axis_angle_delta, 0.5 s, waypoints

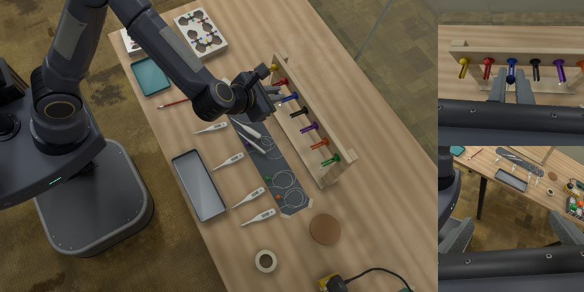R 384 -89 412, -4 82 -57, 87 31 38, 110. L 345 677 279, -1 82 -58, 99 -6 -10, 12. Camera 658 333 1025, -33 19 -93, 50 87 0

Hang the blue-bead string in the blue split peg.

right rotation: 0.48 -0.85 -0.22 0.1
left position: 0.4 0.5 -0.5; gripper: 0.0
